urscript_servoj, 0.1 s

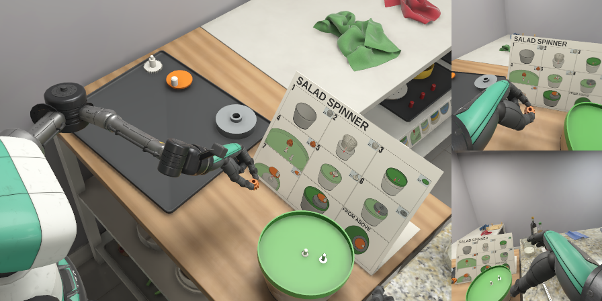R joints 21 62 26 119 -94 65 -136, 481 -305 1242, 38 69 -62, 92 -20 34, 96, tips 15 -12 123, 21 106 124, 4 106 125, -13 107 122, -28 104 102. L joints 74 51 -70 123 30 -80 123, 553 114 1038, 45 -46 -76, -75 -67 -3, 5, tips 15 -32 125, 16 -59 126, 6 -44 67, -10 -42 60, -21 -40 54. Torso joints 270. Base. Camera 149 -546 2035, 30 58 -76, 90 -44 1
servoj([0.3614, 1.0738, 0.4473, 2.0752, -1.6447, 1.1406, -2.3764]) # right
rq_move(0) # right
set_thumb([0.015, -0.012, 0.123]) # right
set_index([0.021, 0.106, 0.124]) # right
set_middle([0.004, 0.106, 0.125]) # right
set_ring([-0.013, 0.107, 0.122]) # right
set_little([-0.028, 0.104, 0.102]) # right
servoj([1.2866, 0.8986, -1.2142, 2.1390, 0.5202, -1.3961, 2.1474]) # left
rq_move(242) # left
set_thumb([0.015, -0.032, 0.125]) # left
set_index([0.016, -0.059, 0.126]) # left
set_middle([0.006, -0.044, 0.067]) # left
set_ring([-0.010, -0.042, 0.060]) # left
set_little([-0.021, -0.040, 0.054]) # left
set_torso([0.270])
set_base([0.000, 0.000, 0.0000])

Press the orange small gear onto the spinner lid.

servoj([0.3627, 1.0744, 0.4471, 2.0747, -1.6436, 1.1407, -2.3760]) # right
servoj([1.3143, 0.7732, -1.2355, 2.1003, 0.5140, -1.3990, 2.1225]) # left
rq_move(255) # left
set_thumb([0.016, -0.037, 0.123]) # left
set_index([0.017, -0.054, 0.125]) # left
set_little([-0.021, -0.040, 0.055]) # left
set_base([0.000, 0.000, 0.0001])
